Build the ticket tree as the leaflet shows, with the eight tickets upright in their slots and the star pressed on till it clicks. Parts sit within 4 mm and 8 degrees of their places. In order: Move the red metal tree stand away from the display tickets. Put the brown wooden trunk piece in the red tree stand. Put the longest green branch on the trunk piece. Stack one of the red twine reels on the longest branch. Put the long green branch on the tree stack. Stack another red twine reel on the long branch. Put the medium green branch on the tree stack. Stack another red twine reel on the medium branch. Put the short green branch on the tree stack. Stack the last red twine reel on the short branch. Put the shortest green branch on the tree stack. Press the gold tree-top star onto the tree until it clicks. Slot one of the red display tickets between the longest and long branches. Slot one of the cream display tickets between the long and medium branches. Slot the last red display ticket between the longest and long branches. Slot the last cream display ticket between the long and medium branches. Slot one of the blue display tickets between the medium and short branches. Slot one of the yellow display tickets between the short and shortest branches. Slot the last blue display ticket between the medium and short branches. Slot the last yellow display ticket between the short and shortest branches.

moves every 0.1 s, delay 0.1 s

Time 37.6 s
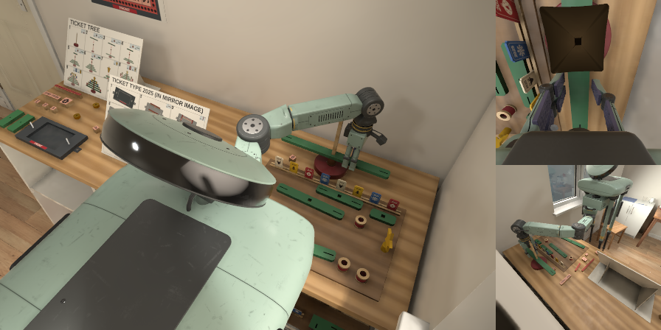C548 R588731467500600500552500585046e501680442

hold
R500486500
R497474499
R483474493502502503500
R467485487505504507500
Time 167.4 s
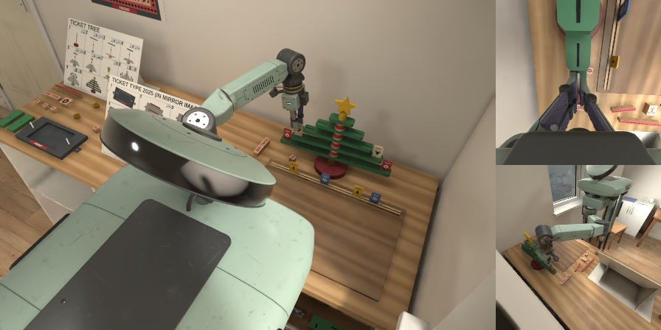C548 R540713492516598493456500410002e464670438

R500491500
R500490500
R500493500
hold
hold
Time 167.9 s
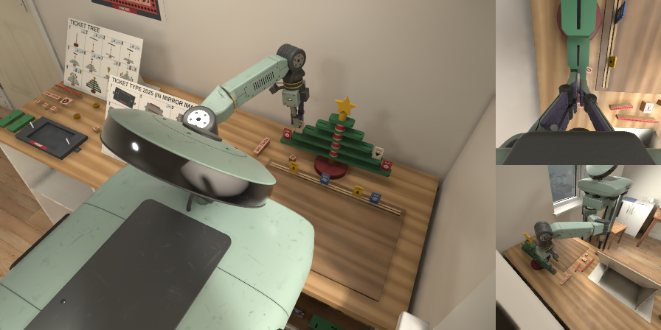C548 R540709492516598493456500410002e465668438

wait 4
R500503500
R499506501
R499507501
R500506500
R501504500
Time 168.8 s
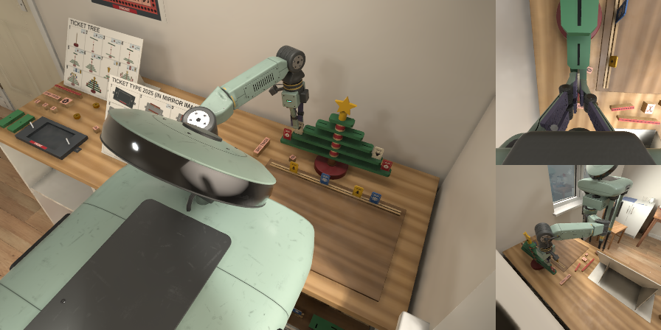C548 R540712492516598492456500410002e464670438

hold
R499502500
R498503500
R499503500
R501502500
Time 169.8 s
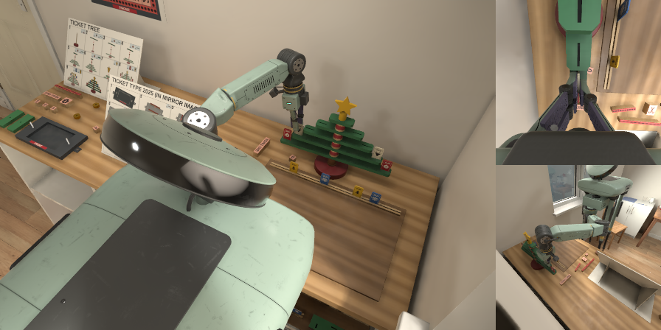C548 R540713492515599492456500410002e464670438

R500500500
hold
hold
hold
R500492500
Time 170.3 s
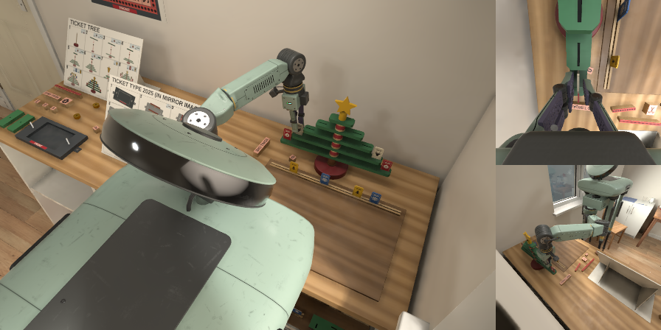C548 R540713492515599492456500410016e464670438

R500478500
R500467498
R501463493
R505475482500500500503
R510498466
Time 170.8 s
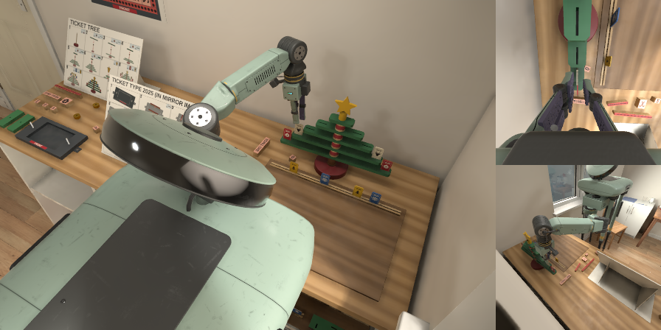C548 R540699490515599493456500410016e466663436

R517513456499501500504e484503497
R524518456e492506500
R531518460500501500503e503504503
R536518462
R539516465499501500503
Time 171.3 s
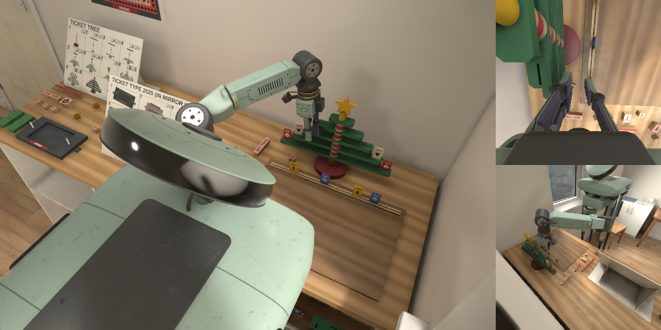C548 R553706468515599493455501411024e464664436

R541515467
R542515468499501499500
R541515470500501499500
R542514470500501499505
R543514469
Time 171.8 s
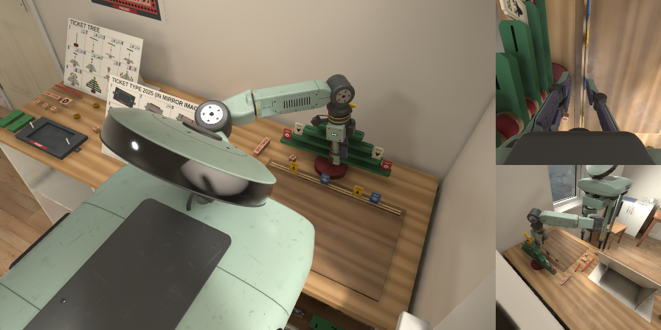C548 R575715451515599492453500412028e480664439

R542514470500501500504
R542514470e539505501
R540513472500501499500e536507500
R533512476e531506499
R522508483
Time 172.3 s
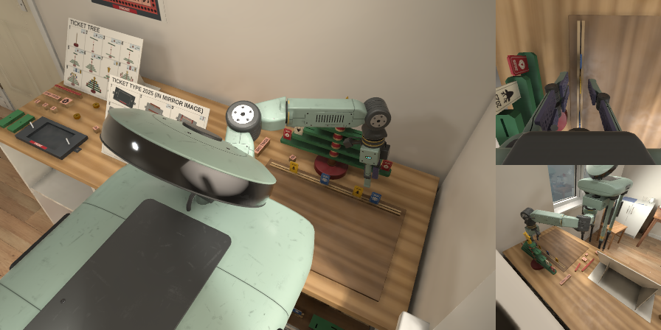C548 R597722435515599491452500412034e499666439

R510503493
R502500499500500499503
R499500501500500500503
hold
R500500500
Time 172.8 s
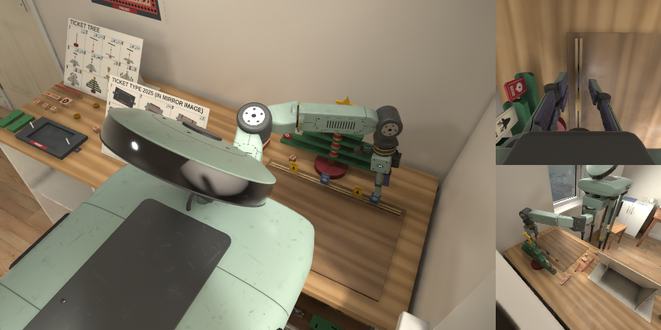C548 R601724432515599492452500412037e502667439

hold
hold
R496510502500500500479
R493520504500501499500
R494526503
R498524501
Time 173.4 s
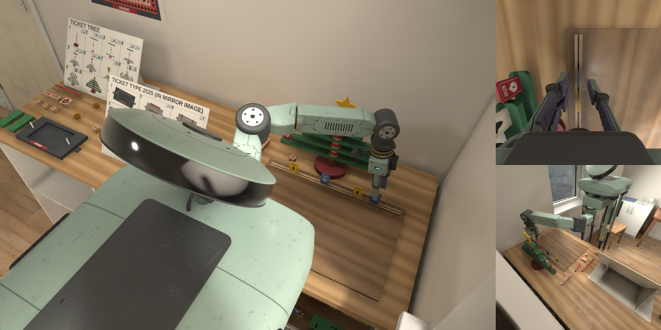C548 R599729433516598491451500413025e499670440

R499518500
R500512500
R500506500
R500502500
hold
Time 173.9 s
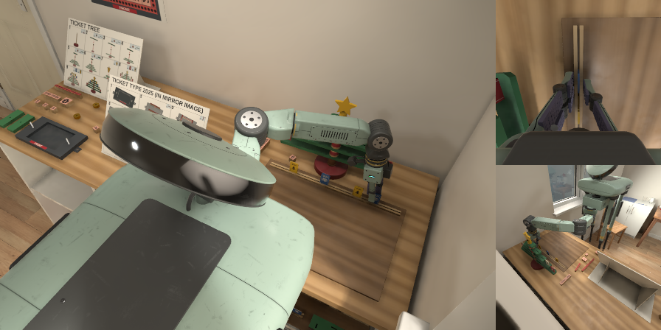C548 R599737433516598491451500413016e499672441

R500500500500500500484
hold
hold
hold
hold
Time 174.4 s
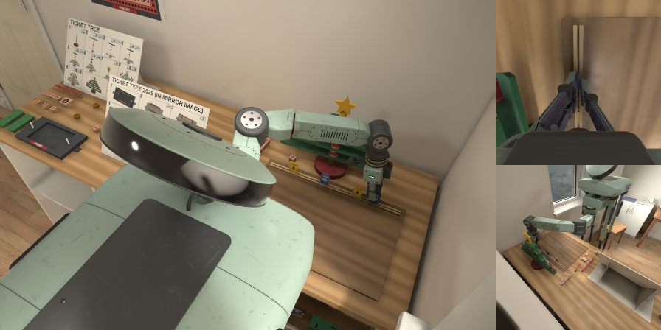C548 R599737433516598491451500413002e499672441

hold
hold
hold
hold
hold
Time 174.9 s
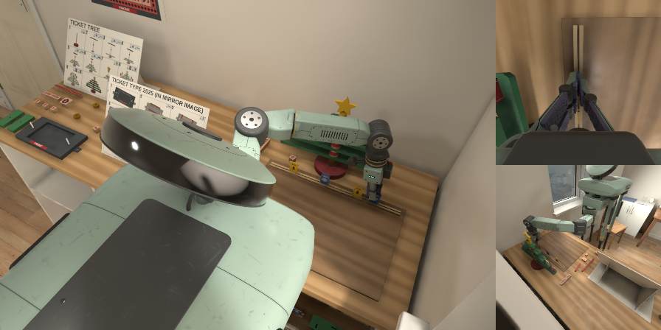C548 R599737433516598491451500413002e499672441

R500492500
R499482501
R496471503
R491466507
R483464515500499501500
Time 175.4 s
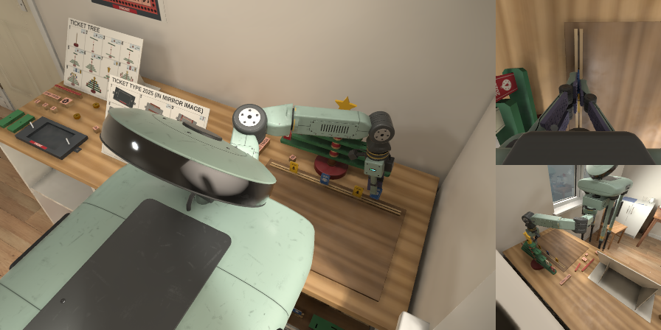C548 R597726434516598492451500413002e497667440

R474464522
R469467526500499500500e473492498
R467470527500499500500
R466470528
R466470528500499501500
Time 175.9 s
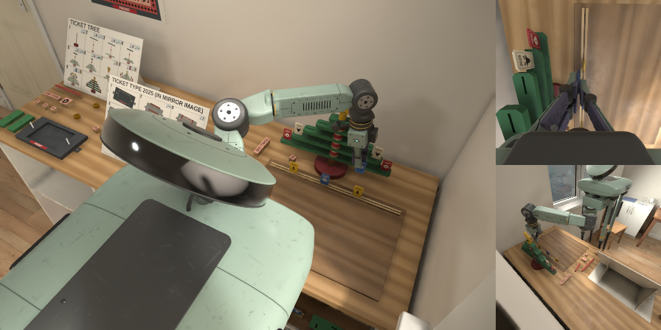C548 R581708448516598492453501412002e483661438

R466470528
R466470528500499501500
R466472530
R467473532500498500500
R468477535
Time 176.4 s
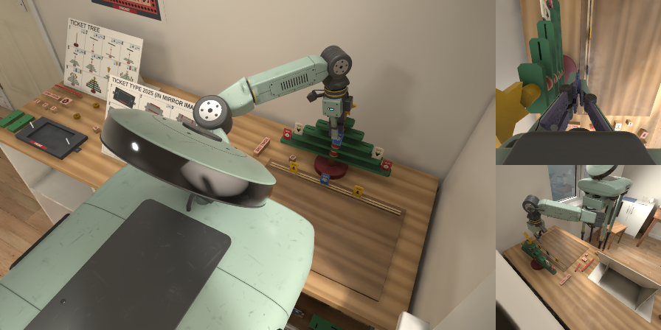C548 R563692464516598492455500411002e473657435

R468482538
R472491542500499501500
R477501543500498501500
R485512535
R492520522
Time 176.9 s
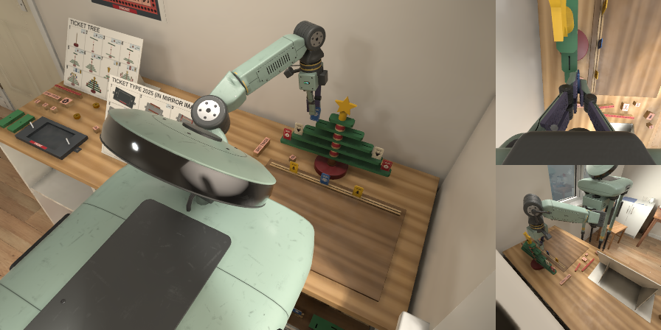C548 R549689485516598491457499410002e473658436

R497522512
R499520505
R500515501
R500511500
R500507500
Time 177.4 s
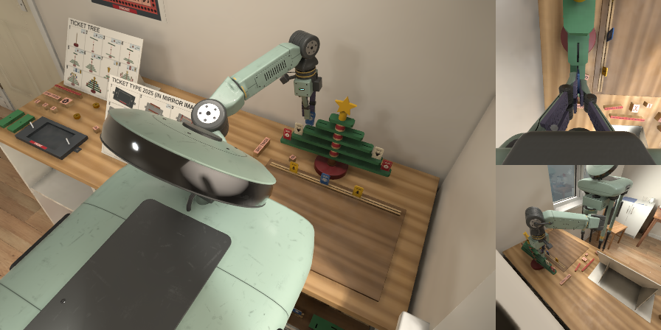C548 R548698488515599492457500410002e472662437

hold
hold
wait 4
R503503500500501499500
R505507499500502499500
R504508499
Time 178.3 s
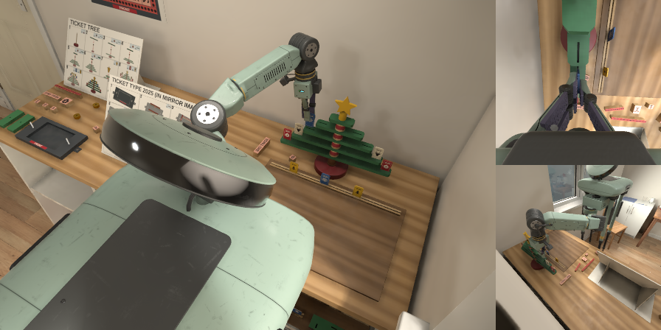C548 R549699488516598492456500410002e471664438

R501507500
R501505500
R501503500
R500502500
R499502500
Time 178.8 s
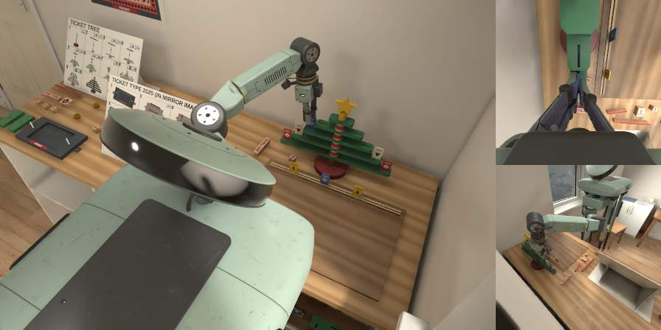C548 R549702488516598492455500411002e471665438

R499503500
R500503500
hold
hold
R500500500
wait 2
R500497500
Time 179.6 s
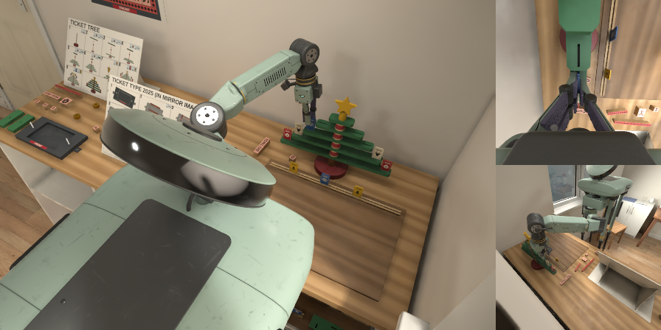C548 R549703488516598492455500411002e471665438

R500494500
R501491500
R501490500
hold
hold
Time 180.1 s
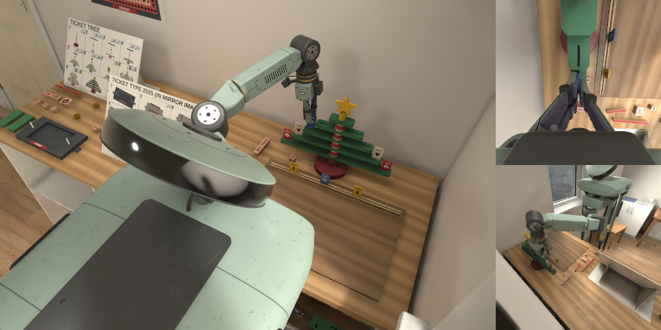C548 R549699488516598492455500411002e472663438

R499500500
hold
hold
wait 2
R500503500
R500505500e498506502
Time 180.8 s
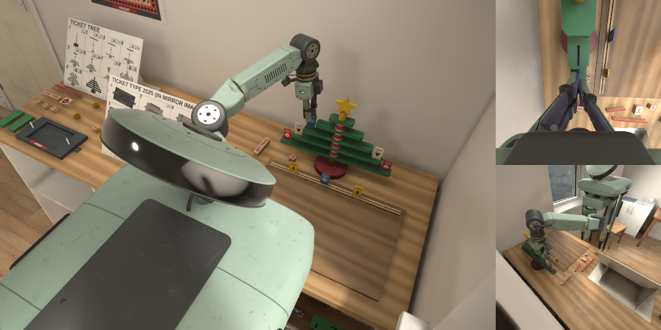C548 R549700488516598492455500411002e472663438

R499506500
R499506500
R500505500
R501503500
R500502500
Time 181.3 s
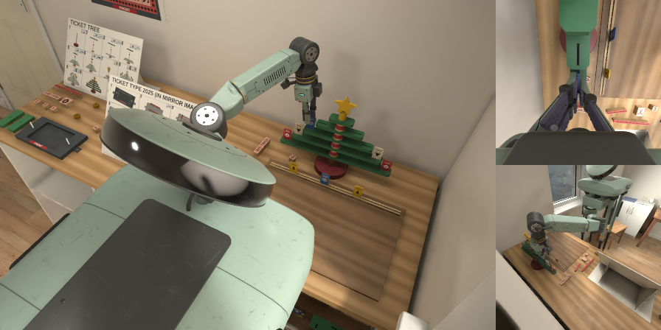C548 R549702488516598492455500411002e471666438

R499502500
R499502500
R501502500
R501501500
hold
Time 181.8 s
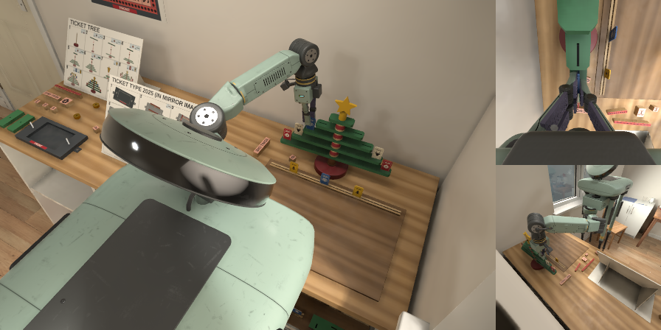C548 R549703488516598492455500411002e471666438

hold
R500499500500500500510
hold
hold
hold
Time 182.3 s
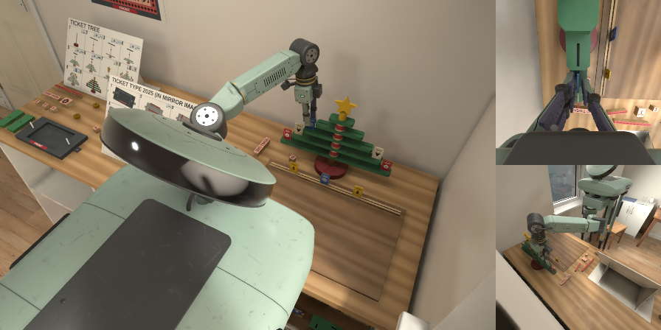C548 R549703488516598492455500411016e471666438

R500493500
R500480500
R500469498
R501465495
R505475485500501500503
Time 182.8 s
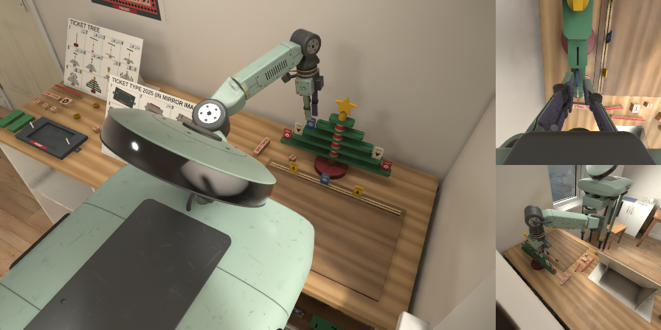C548 R550690486516598492455500411016e474660437

R510497470
R513514459500501500506
R515522456
R518524457500501500503
R521525459
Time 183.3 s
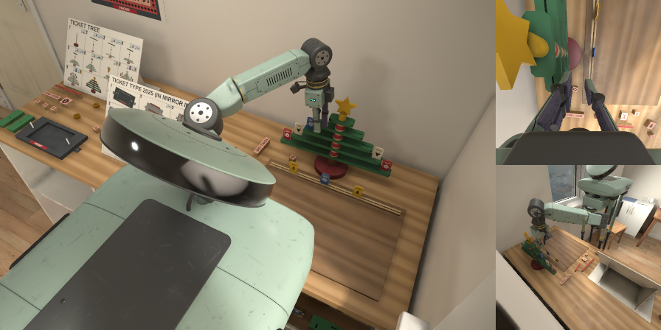C548 R556697467516598493454501411025e467660435

R524526461499501500503
R527526464
R530527467499501500503e516509507
R532527470e521510508
R534528474500501500503e525510508
